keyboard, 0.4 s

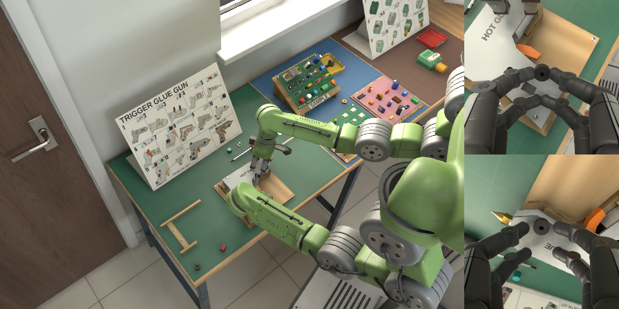R 96 1195 818, -7 100 2, -33 0 -94, 27, tips 19 -21 146, 18 22 146, -18 21 146, -18 -21 146. L 76 1195 678, 20 85 49, 92 1 -39, 13, tips 18 15 146, 18 -15 146, -18 -6 142, -18 6 142. Base. Camera 2009, 0 81 58, 100 0 0

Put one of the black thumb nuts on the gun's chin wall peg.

R> d3 f1 s14 q49 L> x13
